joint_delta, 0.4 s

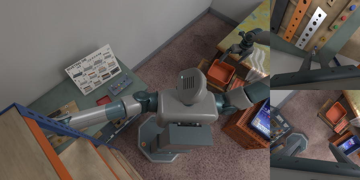R joints -13 137 4 121 -52 59 -153, 451 -414 314, 0 0 -100, 0 -100 0, 128. L joints 62 117 -121 51 124 -60 -87, -144 953 97, -25 5 -97, -20 -98 0, 29. Torso joints 754. Base. Camera -231 247 1253, 42 4 -91, 4 -100 -3

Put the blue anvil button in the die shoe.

L516502474501500511500500 B500500500
